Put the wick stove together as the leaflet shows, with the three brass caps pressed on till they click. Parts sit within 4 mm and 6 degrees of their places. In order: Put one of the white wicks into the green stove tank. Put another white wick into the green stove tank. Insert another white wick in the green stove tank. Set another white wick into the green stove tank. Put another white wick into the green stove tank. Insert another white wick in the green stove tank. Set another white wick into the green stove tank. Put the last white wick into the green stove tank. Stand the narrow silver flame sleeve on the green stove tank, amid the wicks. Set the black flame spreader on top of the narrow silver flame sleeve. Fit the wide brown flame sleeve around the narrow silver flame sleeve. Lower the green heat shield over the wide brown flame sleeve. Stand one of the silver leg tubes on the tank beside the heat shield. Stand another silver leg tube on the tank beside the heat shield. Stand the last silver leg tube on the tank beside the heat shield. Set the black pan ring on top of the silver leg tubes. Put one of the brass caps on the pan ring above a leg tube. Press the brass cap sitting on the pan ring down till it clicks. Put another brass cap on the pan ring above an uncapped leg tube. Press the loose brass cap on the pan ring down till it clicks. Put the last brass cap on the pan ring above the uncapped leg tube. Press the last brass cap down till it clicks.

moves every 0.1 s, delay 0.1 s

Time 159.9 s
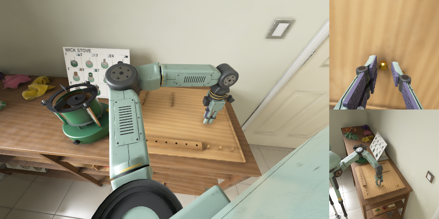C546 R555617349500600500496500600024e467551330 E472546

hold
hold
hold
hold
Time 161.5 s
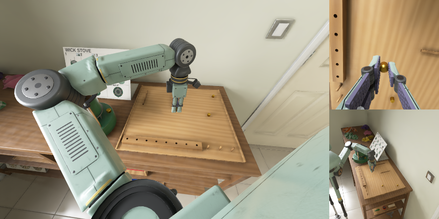C546 R507592347500600501493499600015e429543302 E472546

R443478497499498501500
R443478498
R443479498500499500500
R443479498500499500500
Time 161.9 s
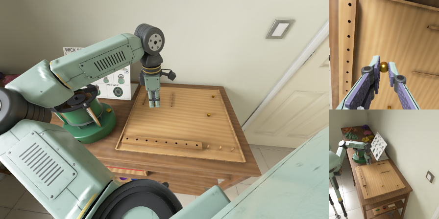C546 R481582345501600501491499600015e417544286 E472546

R444478498
R444478498499498501500e491489467
R443478498e493487467
R444478498500499501500e494495475
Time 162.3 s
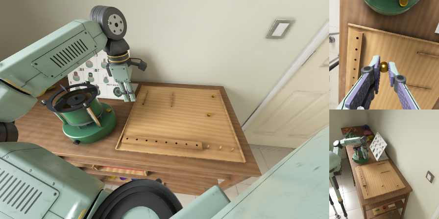C546 R453571344501600500489500599015e412542272 E472546

R443479498500499501500e495496478
R444482497500498501500e500487476
R443483496e501487479
R442485495e499496485
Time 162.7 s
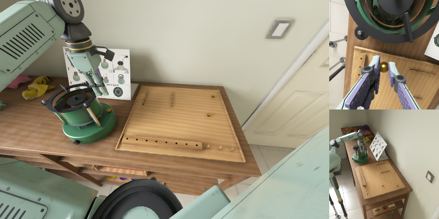C546 R428563342500600500487500599015e411539262 E472546

R441489494500499500500e498501489
R441494493500498501500
R440496491
R441498490500499501500
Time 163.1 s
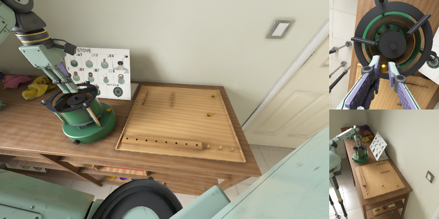C546 R406560339501600500485500599015e410539258 E472546

R441500489
R450501491500499501500
R462502493e501497501
R477503496500499501500
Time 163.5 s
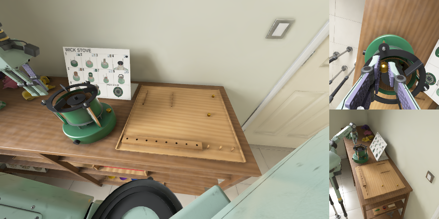C546 R384560334501600500484500599015e410540257 E472546

R490504499
R497504501
hold
hold
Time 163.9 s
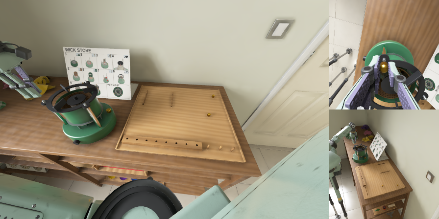C546 R381561334500600500483500599015e409540257 E472546

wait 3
R500502500
R500505500
R500506500499500500500
R500506500
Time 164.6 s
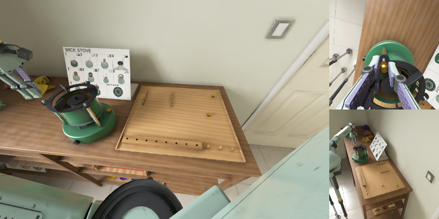C546 R381563334500600500484500599015e409541257 E472546

R501506501
R500505500
R500505500
R500505500
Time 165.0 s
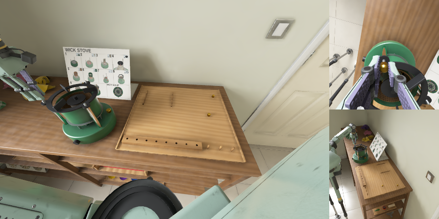C546 R381565334500600500484500599015e408542256 E472546

R500506500
R500506500
R500505500e500498497
R500505500e501497496
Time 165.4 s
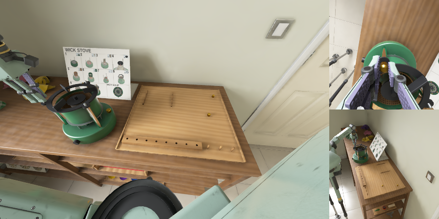C546 R382568334500600500483500599015e408543255 E472546

hold
R500501500
hold
hold
R500500500500500500510
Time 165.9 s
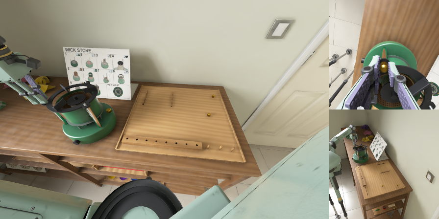C546 R381569334500600500483500599015e408542255 E472546

hold
hold
hold
R500497500
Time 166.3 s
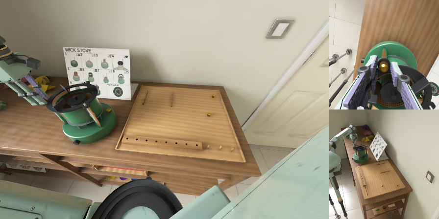C546 R381569334500600500483500599025e408542255 E472546

R500489500
R500487499500500500483
R501493497
R501499496501500500500
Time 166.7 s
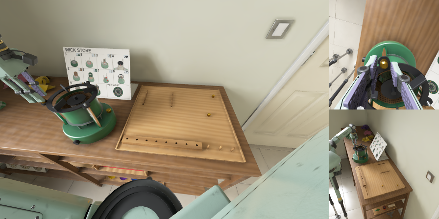C546 R382565333500600500484500599024e409540255 E472546

hold
hold
R500501501500500500493
hold
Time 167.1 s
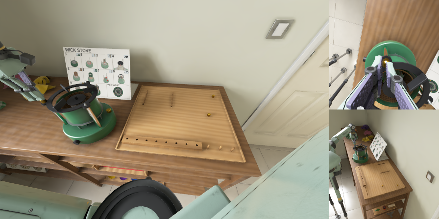C546 R382565332500600501484499599006e409541254 E472546

hold
hold
hold
R500503500
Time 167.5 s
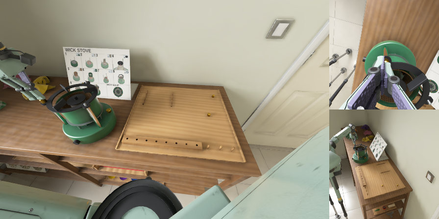C546 R382565333500600501483499599000e409541254 E472546

R500506500
R500508500
R500508500
R499511500
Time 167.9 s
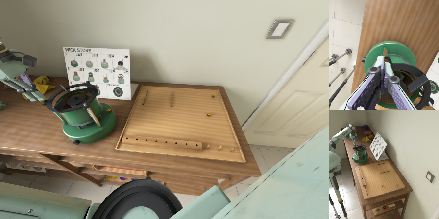C546 R382567333500600501483499599000e408542254 E472546

R499514500
hold
hold
R509501502
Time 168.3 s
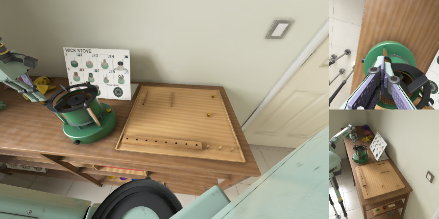C546 R382567333499600502483498599000e408542254 E472546

R522490506498501499500
R541484511499502500500
R554484513
R559488515500502500500
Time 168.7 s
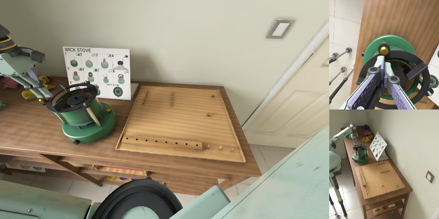C546 R394562336499600501485499599000e410538255 E472546

R560492515500502499500
R561496514500502499500
R562500512500502499500
R562505511500502499500
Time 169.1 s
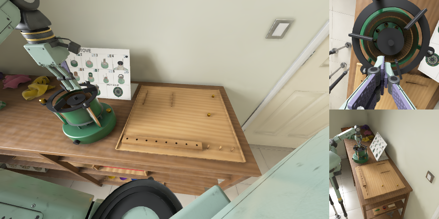C546 R424560343499600501488499599000e413534261 E472546

R561510510500502499500
R560515509500502499500
R559519507500502499500e508495519
R559521506500502499500
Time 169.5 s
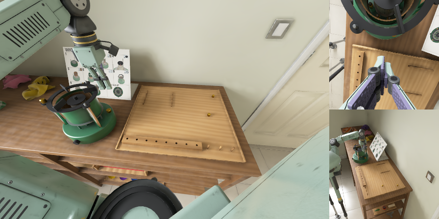C546 R448565347499600500491500600000e416532268 E472546

R558521506500502499500e507506529
R558521507500502499500e507513536
R559522507500502499500e512508537
R558521506500502499500e515507537
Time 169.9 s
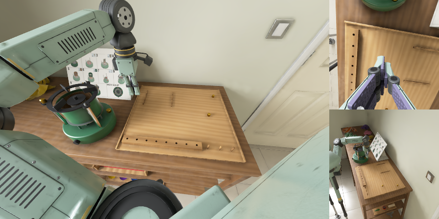C546 R473574350499600500494500600000e420535283 E472546

R558521506500502499500e518514542
R557522507500502499500e522512541
R559522506500502499500
R559521506501502500500e531507539
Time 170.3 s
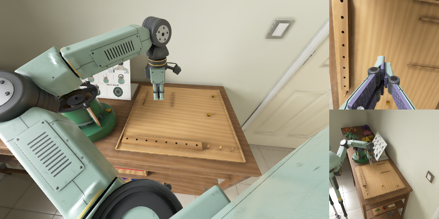C546 R502585353500600499497501600000e430539301 E472546

R558521506501502500528e533518542
R559522507500502499500e537517539
R558522507500502499500
R557521506501502499500
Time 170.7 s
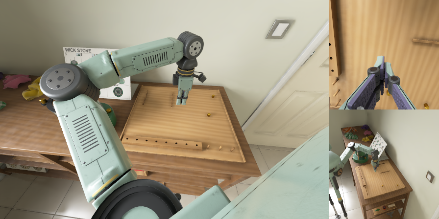C546 R528595356499600499501501600008e447544318 E472546

R557520506501502499500
R558521507501502499500
R555520506501502499500
R543516505
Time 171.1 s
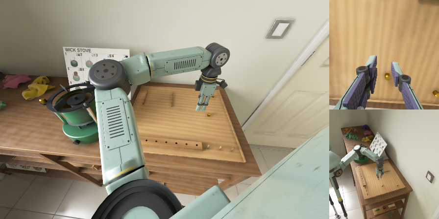C546 R550603358500600499503501600028e468547329 E472546

R528512504500501500500
R514511503
R504510502501501499500
R500507501
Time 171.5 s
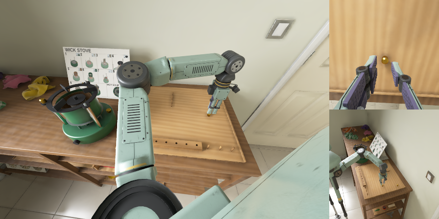C546 R561609359499600499505501600028e475550331 E472546

hold
hold
hold
R500508500
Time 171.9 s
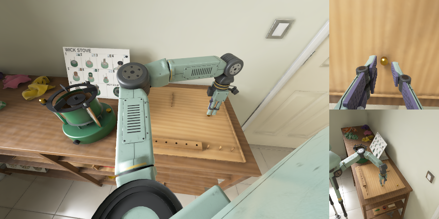C546 R561610359500600500505500600028e475550331 E472546

R500516500
R500517500
R500513500500499500480
R500508500
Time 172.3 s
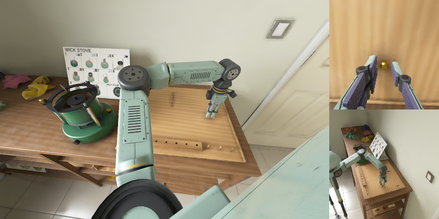C546 R561617359500600500504500600026e475553332 E472546

hold
R500500500
hold
hold
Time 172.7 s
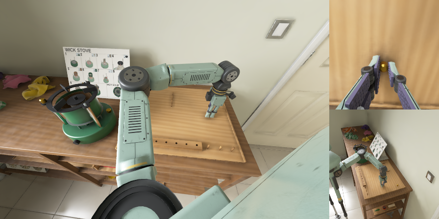C546 R561617359500600500504500600015e475554332 E472546

R499498500
R496489500
R489480501
R470475502500501500500
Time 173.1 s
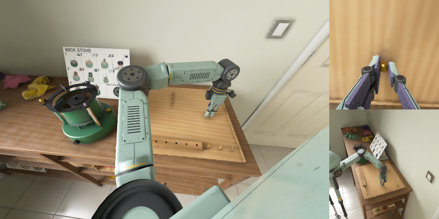C546 R557611359500600500505500600015e472551331 E472546

R452475503
R443477504
R441480504
R441481504
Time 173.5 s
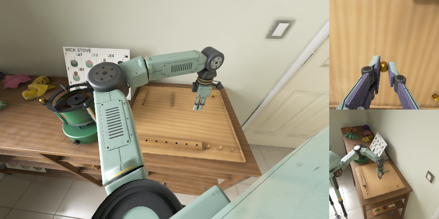C546 R535602361501600501505499600015e453547323 E472546

R440481504499501501500
R439480504
R441481504
R442481504
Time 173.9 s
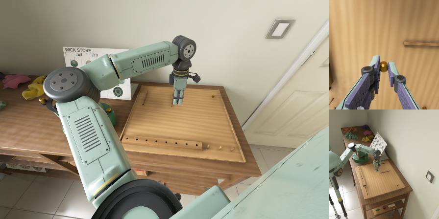C546 R509594362500600500506500600015e436545310 E472546

R442481504
R440481504500501500500
R441481504
R440481505
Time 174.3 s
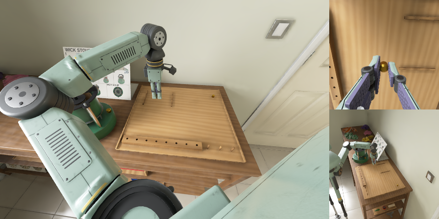C546 R480584364501600500507500600015e424545298 E472546

R441481504
R440480504
R441481504500501501500
R442481504
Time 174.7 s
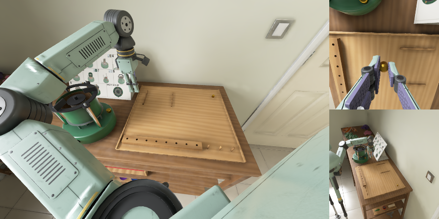C546 R453575365501600500508500600015e418545288 E472546

R441481504
R440481505
R440481505
R442481504500501501500
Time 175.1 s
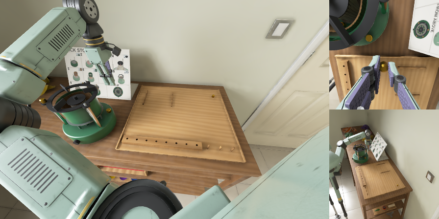C546 R427567367502600500508500600015e417543285 E472546

R443482504
R450484504
R462488504
R477495503
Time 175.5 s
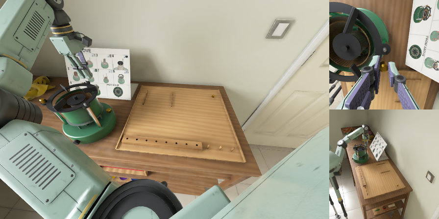C546 R407560368502600500509500600015e420540288 E472546

R490501502
hold
R500501501
hold
